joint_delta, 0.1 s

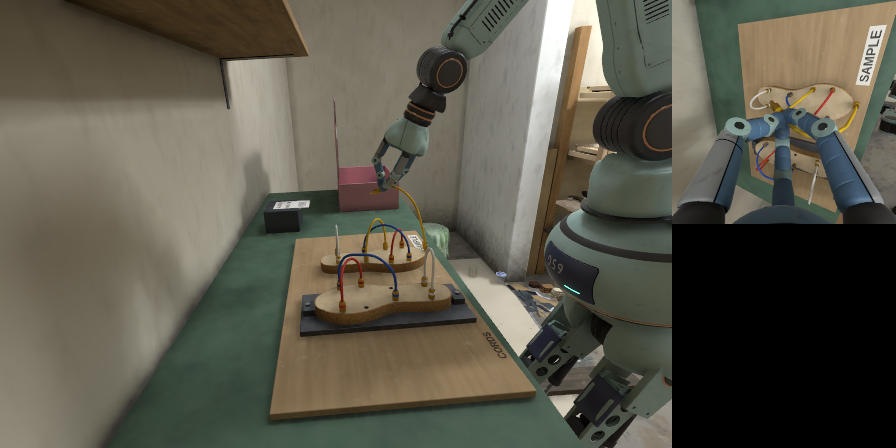R joints 10 7 126 -21 17 -141, 447 -112 207, 39 -19 -90, -77 47 -43, 0, tips 0 -6 145, 7 1 148, -7 1 148. Torso joints 289. Base. Camera 593 605 393, -4 -93 -36, -100 6 -5

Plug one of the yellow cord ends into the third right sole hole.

R441495467560640574516t500513492i476489483m524489483 B500500500
